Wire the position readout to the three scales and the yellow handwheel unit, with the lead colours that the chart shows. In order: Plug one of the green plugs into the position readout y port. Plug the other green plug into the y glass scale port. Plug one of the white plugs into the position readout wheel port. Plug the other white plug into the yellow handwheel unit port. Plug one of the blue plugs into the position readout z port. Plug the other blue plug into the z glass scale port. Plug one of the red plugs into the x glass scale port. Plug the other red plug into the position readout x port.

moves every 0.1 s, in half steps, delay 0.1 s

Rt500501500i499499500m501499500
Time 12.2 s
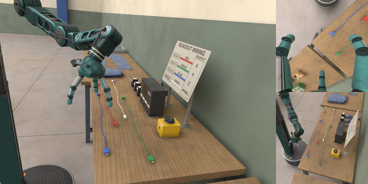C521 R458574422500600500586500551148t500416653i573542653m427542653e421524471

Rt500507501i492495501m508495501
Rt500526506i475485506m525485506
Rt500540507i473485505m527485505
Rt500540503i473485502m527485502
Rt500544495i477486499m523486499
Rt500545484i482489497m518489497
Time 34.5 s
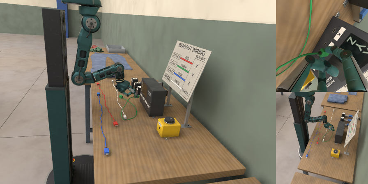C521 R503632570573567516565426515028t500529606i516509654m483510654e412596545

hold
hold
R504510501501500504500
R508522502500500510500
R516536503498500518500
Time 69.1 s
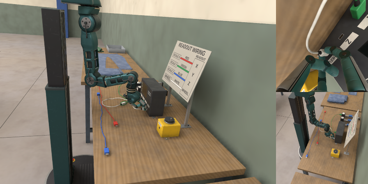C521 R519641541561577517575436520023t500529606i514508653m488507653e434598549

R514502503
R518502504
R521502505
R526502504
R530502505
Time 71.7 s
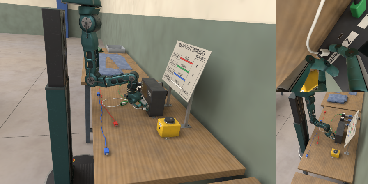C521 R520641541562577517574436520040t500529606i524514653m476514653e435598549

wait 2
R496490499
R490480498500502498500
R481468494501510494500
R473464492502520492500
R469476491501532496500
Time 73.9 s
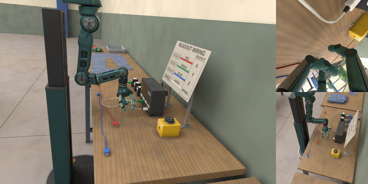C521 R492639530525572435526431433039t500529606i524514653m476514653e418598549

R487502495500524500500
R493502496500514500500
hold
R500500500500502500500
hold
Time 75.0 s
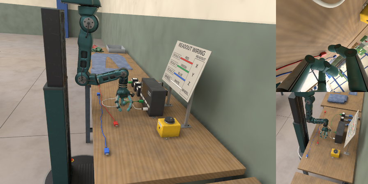C521 R484640528513572432515431430039t500529606i524514653m476514653e410598548

R488496497 B457500500
B468500500
B485500501
hold
hold
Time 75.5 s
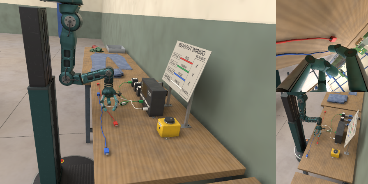C521 R465639524515572432514431429039t500529606i524514653m476514653e396598545

hold
hold
hold
hold
hold
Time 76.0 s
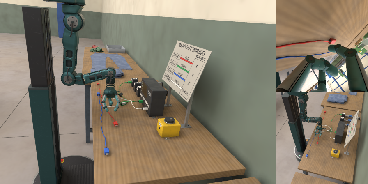C521 R466639524514572432515431429039t500529606i524514653m476514653e397598545

hold
hold
R503500505500496500500
R506498510500490500500
R516498518500478500500
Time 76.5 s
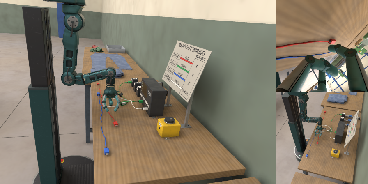C521 R467640525515572432516431430039t500529606i524514653m476514653e397598545

R527500526500468500500
R535500536500458500500
R538500541500452500500
R536498543500446500500
R531498544500444500500
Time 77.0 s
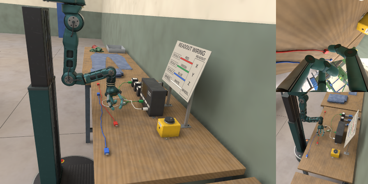C521 R476639534538572442540431440039t500529606i524514653m476514653e398598544

R525498543500444500500
R520500539502444500500
R514500538502444500500
R508498537500444498500
R500498535500444498500
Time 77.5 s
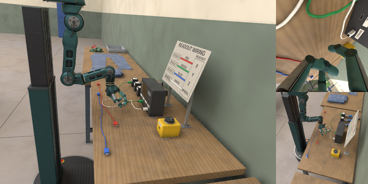C521 R483639545562572469564431467039t500529606i524514653m476514653e394597543

R495500534500444500500
R493500533500444500500
R493498533500444500500
R495498532500444500500
R497500532500444500500
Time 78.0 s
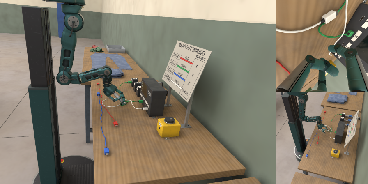C521 R481639555570572503572430503039t500529606i524514653m476514653e390597543

R497500534500442500500
R498498534500442500500
R501498533500444500500
R501500533500448500500
R502500529500456500500
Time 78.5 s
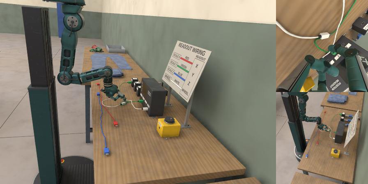C521 R481638565559572538561430538039t500529606i524514653m476514653e394597545

R501498523500464500500
R501498515500474500500
R500500510500484500500
hold
hold
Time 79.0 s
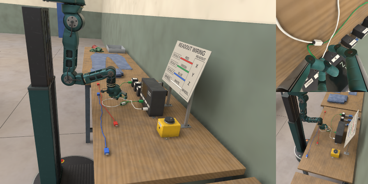C521 R481638570547572551549430552039t500529606i524514653m476514653e398598545

hold
R503510503495500503500
R507522508492500507500
R508534510492502507500
R507540508493502505500
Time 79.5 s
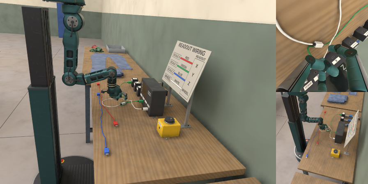C521 R481641571546574549550433554039t500529606i524514653m476514653e399598545

R503536503
R500526500
R498514500
hold
hold
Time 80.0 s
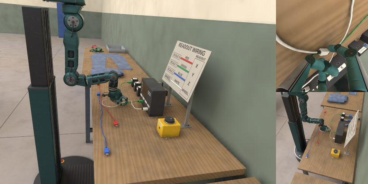C521 R482649572545577546552436556039t500529606i524514653m476514653e400598545

hold
Ri488493501m512493501
Ri483490496m517490496
Ri482490494m518490494
Ri482489491m519489491
Ri479488487m521488487
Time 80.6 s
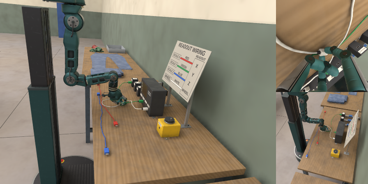C521 R482649572544577546552436556025t500529606i514508653m486508653e400598545

hold
Ri479488486
hold
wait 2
R500492500
R500480500502500498500
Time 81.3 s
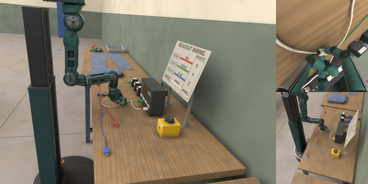C521 R482649572544577546552436556023t500529606i513508652m487508653e400598545

R500466500505500497500
R500458500505500497500
R500462500505500497500
R500474500503500497500
R500488500
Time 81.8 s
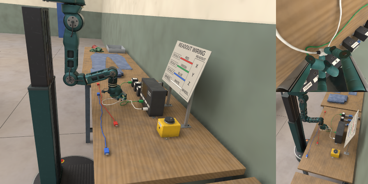C521 R482639572547574549550432554023t500529606i513508652m487508653e400598545

R500496500
hold
hold
R504500491500502500500
R509498477502504500500
R519496459502508498500
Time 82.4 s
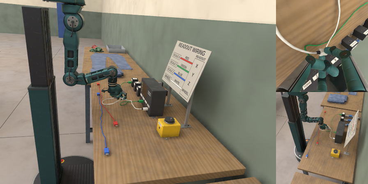C521 R482639571547573549551432553023t500529606i513508652m487508653e400598545

R528496441500512498500
R538494420500516498500
R546492402500518498500
R551492392500520498500
R551492390500522498500
